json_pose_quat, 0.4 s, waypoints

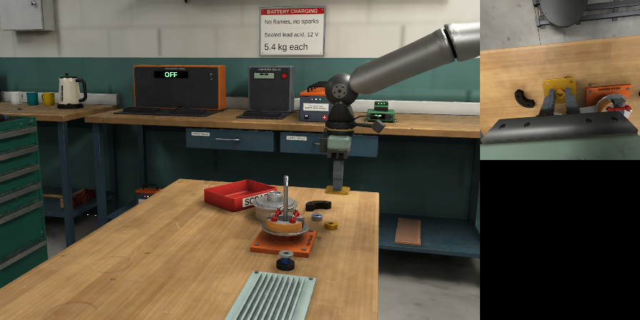R 501 -76 105, 0 0 -100, 0 100 0, 19. Camera 418 1104 406, 26 -94 -21, -96 -27 0
{"arm": {"position": [0.501, -0.076, 0.105], "rotation": [0.001, 0.001, 1.000, -0.001], "gripper": 0.019}}

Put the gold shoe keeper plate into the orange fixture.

{"arm": {"position": [0.576, 0.037, 0.184], "rotation": [0.001, 0.001, 1.000, 0.000], "gripper": 0.000}}
